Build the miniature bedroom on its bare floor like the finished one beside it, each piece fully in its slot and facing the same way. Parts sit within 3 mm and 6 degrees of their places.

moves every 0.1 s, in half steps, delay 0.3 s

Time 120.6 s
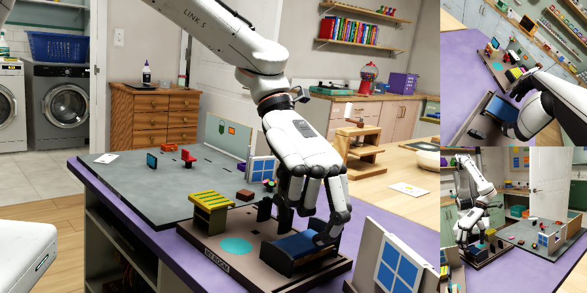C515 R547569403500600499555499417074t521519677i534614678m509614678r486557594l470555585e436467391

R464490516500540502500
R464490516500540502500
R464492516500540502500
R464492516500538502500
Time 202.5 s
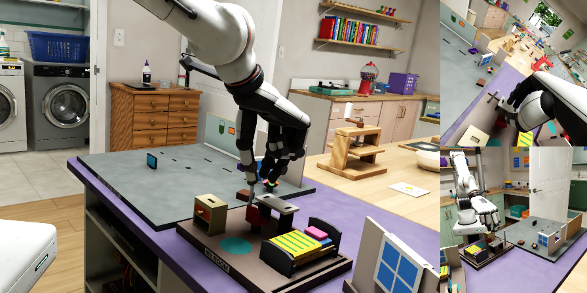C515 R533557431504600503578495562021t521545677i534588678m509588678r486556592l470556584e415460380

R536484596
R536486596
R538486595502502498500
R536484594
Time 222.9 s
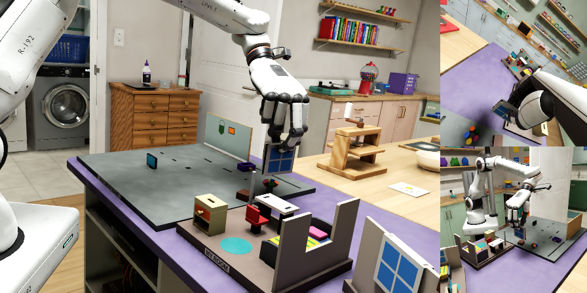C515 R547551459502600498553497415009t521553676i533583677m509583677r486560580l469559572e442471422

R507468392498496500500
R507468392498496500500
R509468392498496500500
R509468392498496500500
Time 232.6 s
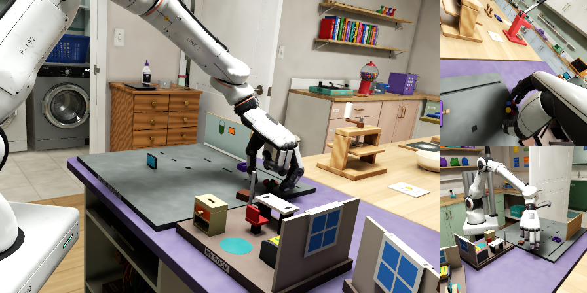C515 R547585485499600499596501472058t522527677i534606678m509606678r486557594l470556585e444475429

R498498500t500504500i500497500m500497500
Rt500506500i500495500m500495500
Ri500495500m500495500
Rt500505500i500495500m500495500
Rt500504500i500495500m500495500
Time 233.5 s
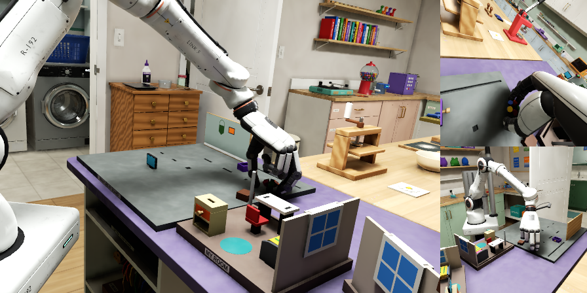C515 R547586485499600499596500472041t522535677i534598678m509598678r486557594l470556585e444475429

Rt500505500i500495500m500495500
Rt500505500i500495500m500495500
Rt500505500i500495500m500495500
Rt500505500i500495500m500495500
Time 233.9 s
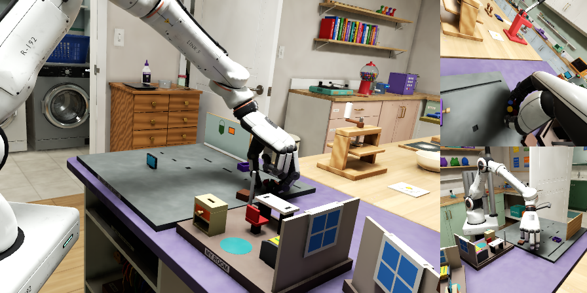C515 R547586485499600499596500472030t521540677i534591678m509591678r486557594l470556585e444475429

Rt500505500i500495500m500495500
Rt500505500i500495500m500495500
Rt500505500i500494500m500495500
Rt500506500i500494500m500495500
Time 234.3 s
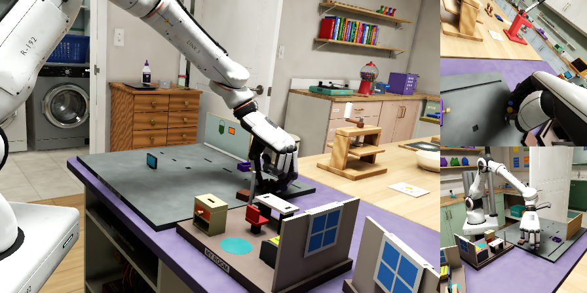C515 R547586485499600499596500472018t521546677i534585678m509585678r486557594l470556585e444475429

Rt500503499i499498499m500499499
Rt501507497i499498498m500498498r500500498l500500499
R498498498t501511496i499496498m500497498r500500496l500500496
R498496498t501511497i499495498m500496498r500500496l501500496
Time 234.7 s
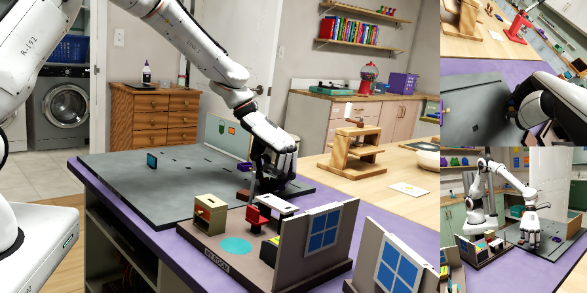C515 R547586485499600499596500472011t521549678i534581679m509581679r486557594l470556585e444475429

R498482498i499494498r500500496l501501496
R498468498m500496498r500500496l501501496
R498464498r500500496
R500468498r500501496l500501497
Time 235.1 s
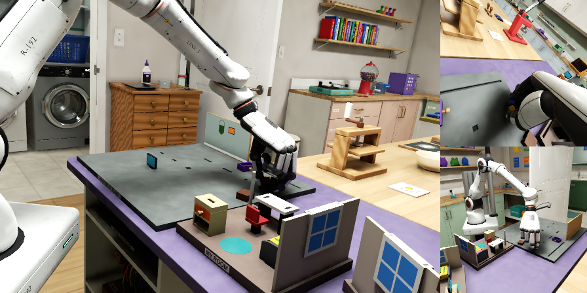C515 R547585485499600499596501472009t521551676i534582678m509581678r486557590l470556581e444474429

R500478498r500501496l500501497
R498488498
Rr499501496l500501497
R498496500
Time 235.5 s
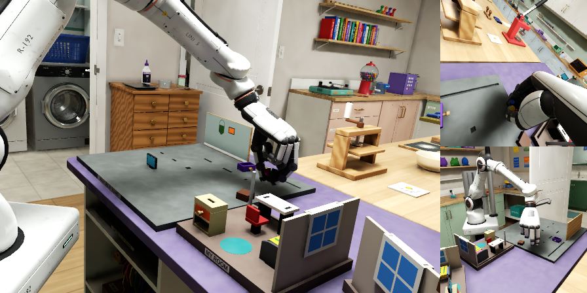C515 R547579485500600499596500472009t521551676i534581678m509581678r486558585l470558577e442473428

hold
Rr500502498l500501498
R498494498
R497476494500502500500
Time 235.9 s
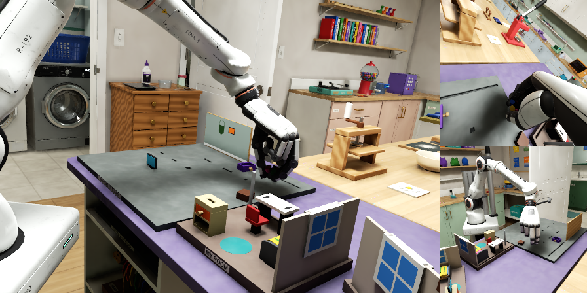C515 R547578485499600499596500472009t521551676i534581678m509581677r486559581l469559573e442473428

R492456483500506498500
R480444456498518498500
R469446430494530499500
R465448416492536499500
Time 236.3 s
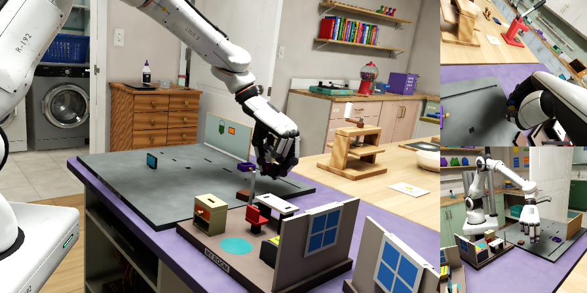C515 R546573484500600499595500470009t521551676i534581678m509581677r486560579l469560572e440471426

R463452414492538499500
R461454411490540501500
R461454409490540501500
R465458416490536503500
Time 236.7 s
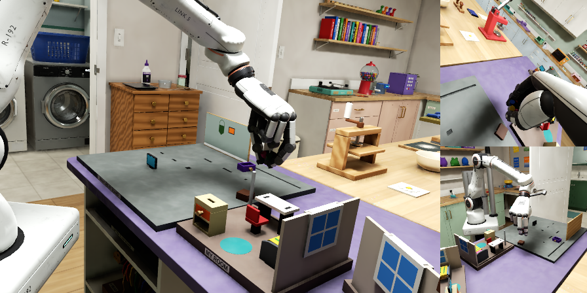C515 R539562468501600496585497447009t521551676i534581678m509581677r486560579l469560572e433466419

R470468422490534503500
R479494448492524503500
R487516470494512503500
R493522485496506502500
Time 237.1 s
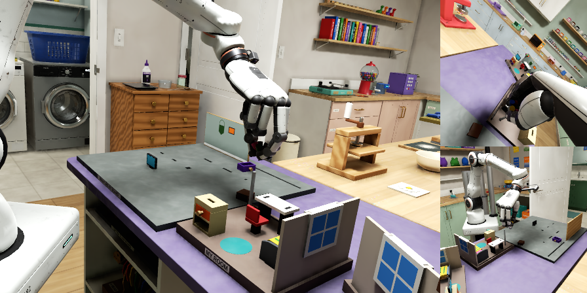C515 R532553449499600491567494426009t521551676i534581678m509581677r486560579l469560572e428464414

R499512494
R498504498
hold
hold
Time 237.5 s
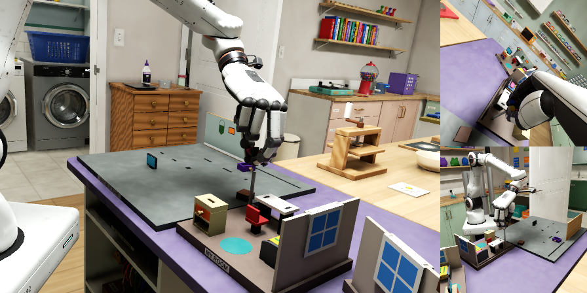C515 R530557446498599489563493422009t521551676i534581678m509581677r486560579l469560572e429464414

hold
R498510496
R498520496
R498518496
R498510498
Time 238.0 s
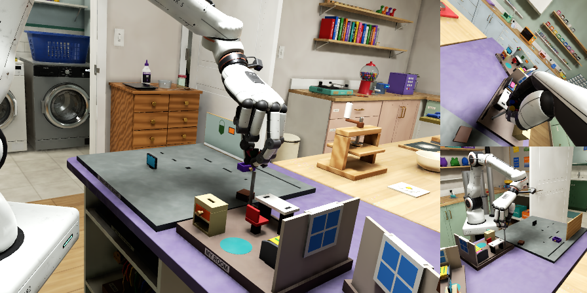C515 R530557446497599488563493422009t521551676i534581678m509581677r486560579l469560572e430464414

R498506498
R498508498
R498514498
R498518498
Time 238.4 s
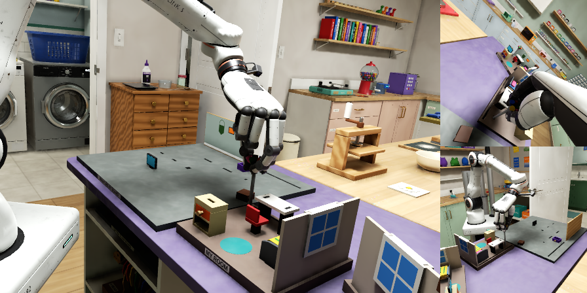C515 R530561445497599488563493422009t521551676i534581678m509581677r486560579l469560572e430465415

R498512498
hold
R498500498
Rt502509497r499501500
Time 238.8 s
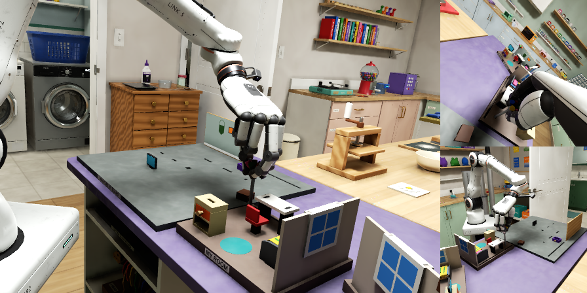C515 R530564445497599488563493422008t521551676i534581678m509580677r486560579l469560572e431465416

Rt502507498i499496499m500497499r500501500
Rt500502500i500498500m500499500
Rt500499500i500501500m500501500r500499500
Rt500499500i500501500m500501500
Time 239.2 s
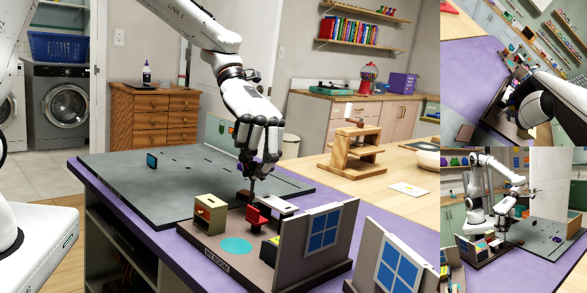C515 R530564445497599488563493422008t522551676i534581678m509580677r486561579l469560572e431465416

Rt500498500i500502500m500502500
Rt500498500i500503500m500503500
Rt500494500i500506500m500507500r500500502l500499502
Rt500490500i499511500m500512500r500499502l501496504
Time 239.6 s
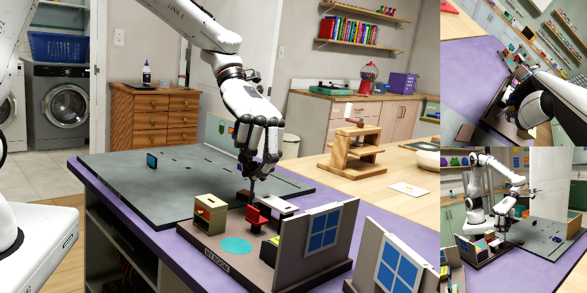C515 R530564445497599488563493422012t522549677i535583678m509582678r486560579l469560572e431465416

Rt500485500i499515500m500515500r500498508l500498506
Rt500483500i499517500m500517500r500499506l502497505
Rr500499504l501499507
Ri500506500r500500503l501499506
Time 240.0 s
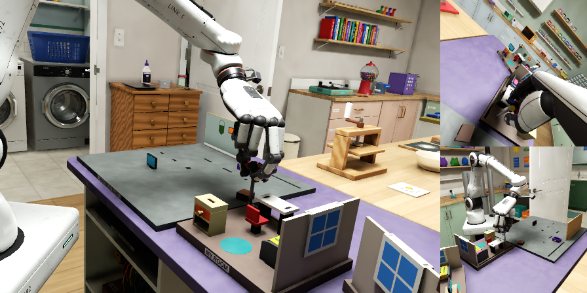C515 R530565445497599488563493422034t521539677i534594678m509594677r486558583l469557576e431465416

Rr500500503
Rr500500503l501500503
R498494498r500500503
R498478498r500500503
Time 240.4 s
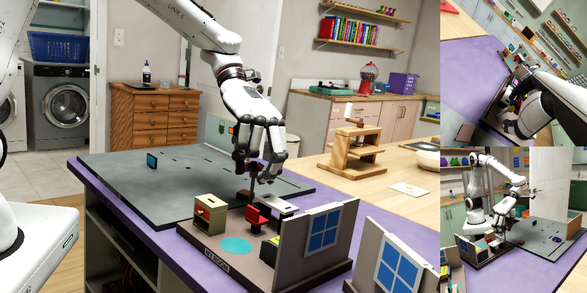C515 R530564445497599488563493422057t521527677i533606678m509606678r486558589l469555583e431465416

R498458498r500500503
R500440500r500499502
R499432506500498500500t500503500i500497500m500498500
R496442534500486500500t500509500i500491500m500492500
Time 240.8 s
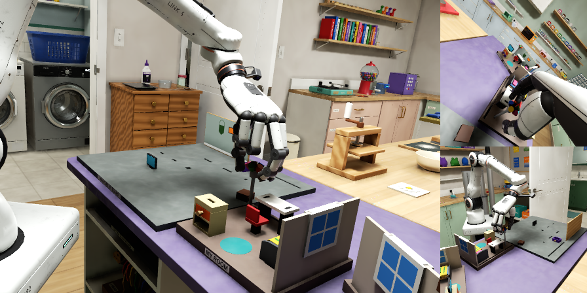C515 R530560445497599489563493422058t521527677i533606678m509606678r486558593l470555585e430464415

R491456565502474500500t500512500i500488500m500489500
R489476587502468500500t500511500i500487500m500489500
R488492595502464498500t500510500i500494500m500490500
R490500597502462498500t500503500i500494500m500496500
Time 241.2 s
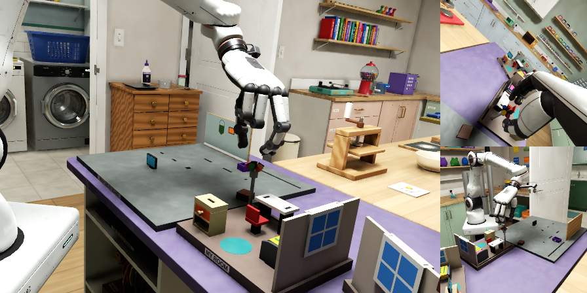C515 R529548453499599489570493429042t521535677i534598678m509599678r486557594l470555585e427463414

R490500597504462500500t500503500m500496500
R489498601506462501500t500501499i500497499m500499500
R488498599506462499500t500506498i500497499m500497499r500501497l500501497
R488498599506460499500t500501500i500499500m500501500r499500500l500500499
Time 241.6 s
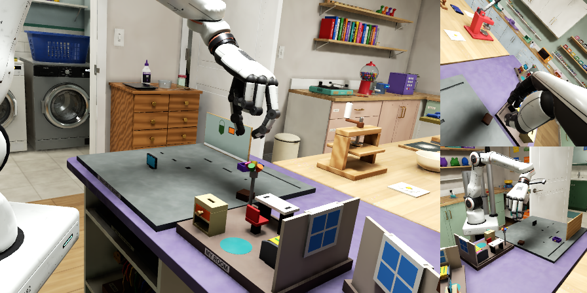C515 R528547475502599489587493451026t522542677i534589678m509590678r486557594l470555585e427464418

R490498597506462499500t500503500i500498500m500499500r500500499
R490498599506462501500t500505499i499497499m500498499r500501497l500500497
R490500599504462500500t500499500i500501500m500499500r500500501l500500501
R490498599506462501500m500500501
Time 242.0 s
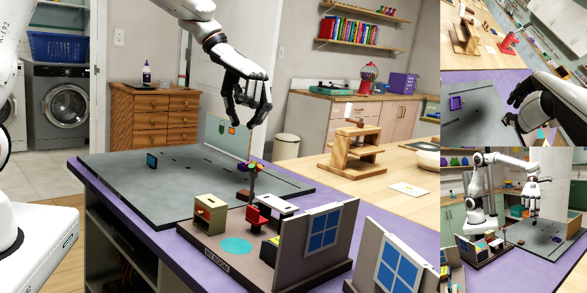C515 R526546497505600492597494477021t522545676i534587678m509589677r486557593l470555584e427466423

R490498599506462501500m500501501r500500503
R492498600506462499500r500500501
R490498599506460501500t500500501
R490498597506462501500
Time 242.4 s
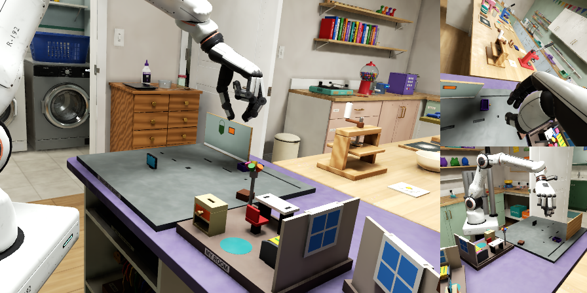C515 R524546519505600494600495505021t521545676i533587678m509588678r486557593l469555584e430469430

R492498600506462501500
R492498600506462501500
R492498598506462501500
R492504594506464501500
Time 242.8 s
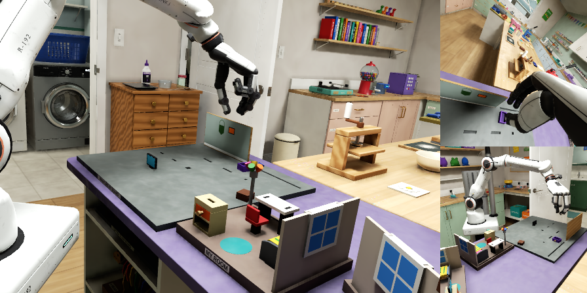C515 R522546541506600497594496534022t521545677i533587678m509588678r486557594l469555584e434475439

R493512584506468503500
R496520554506480501500
R500524522506490501500
R500520504
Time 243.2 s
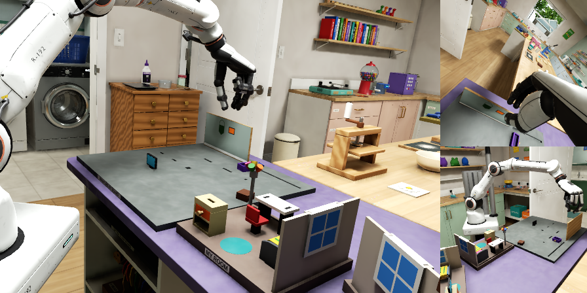C515 R520547561504600500582497557021t521545677i533587678m509588678r486557594l469555584e439485450

R500512500
R500504498
hold
hold
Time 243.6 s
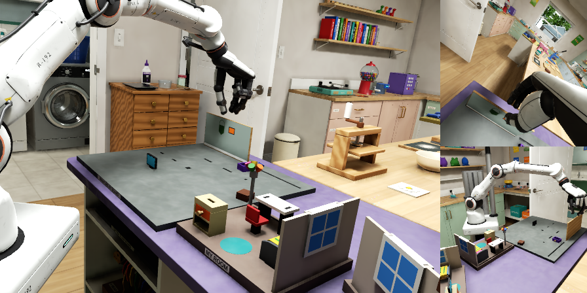C515 R520552565504600502579496561021t521545677i533588678m509588678r486557594l469555584e440486451

hold
R496510498
R496522498500502498500
R496532500
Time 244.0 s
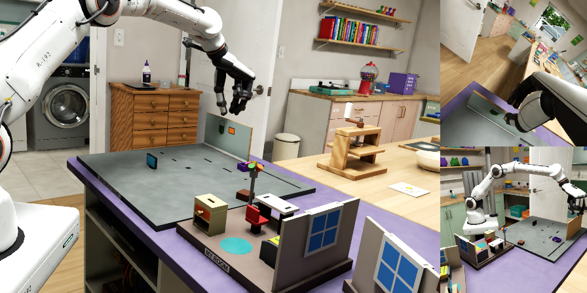C515 R520552565504600502579495561021t521545677i533588678m509588678r486557594l469555584e440486451

R498536498
R498534498
R498526498
R498512498
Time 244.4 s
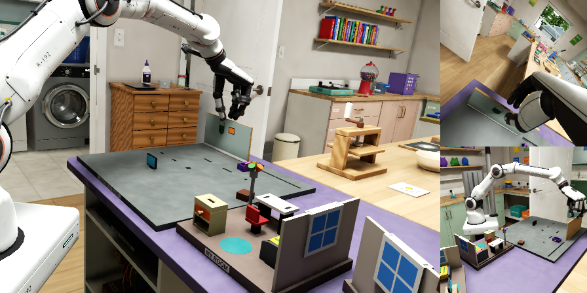C515 R520559565505600502580495560021t521545677i533588678m509588678r486557594l469555584e440486451

hold
hold
Rt500504500i500498500m500497500
Rt500506500i500496500m500495500
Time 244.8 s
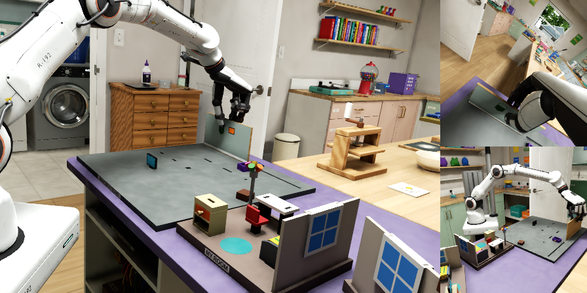C515 R520563565505600502580495560021t521545677i533588678m509588678r486557594l469555584e440487451

Rt500506500i500496500
Rt500505500i500496500m500495500
Rt500505500i500496500m500495500
Rt500505500i500496500m500495500
Rt500505500i500495500m500495500
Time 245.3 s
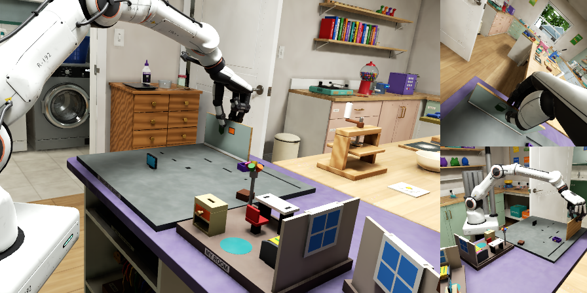C515 R520563565505600502580495560011t522551677i534584678m509584678r486557594l469555584e440487451

Rt500500499i500495500m500499500
Rt500502499i500499500m500499499
Rt500510497i499498499m500496498r500500498l501500499
Rt501517495i499496498m500494497r500500496l501501496
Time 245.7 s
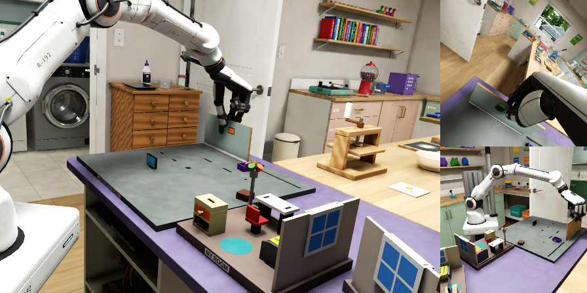C515 R520562565505600502580495560003t522554678i534579678m509579679r486557594l469555584e440487451

Rt502520493i498493497m499491496r500500496
R498494498t502518494i498492497r500500496l501501496
R498480498r500500496l501501497
R500460496r500500496l501501497
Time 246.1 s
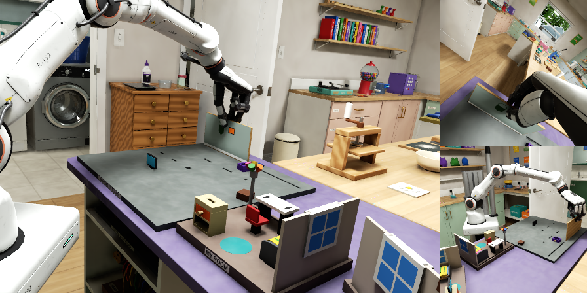C515 R520563565505600502580495560001t522556677i534579678m509579678r486557591l470556582e440487451

R504436482r500501496l500501497
R508426463r500501496l500501497
R515442431
R522472406r500501496l500501497
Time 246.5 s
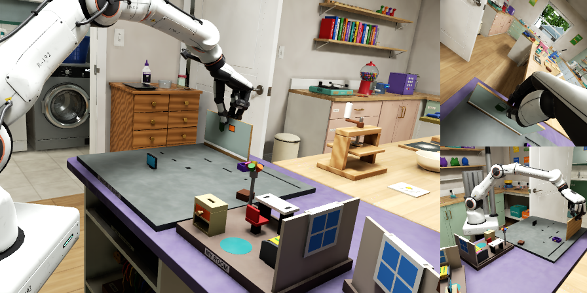C515 R520558564505600502580495560001t521557677i533579678m509578678r486557586l470557578e440485450

R525492394500500502500
R525496392
R525498394r499502498l500501498
R525498394
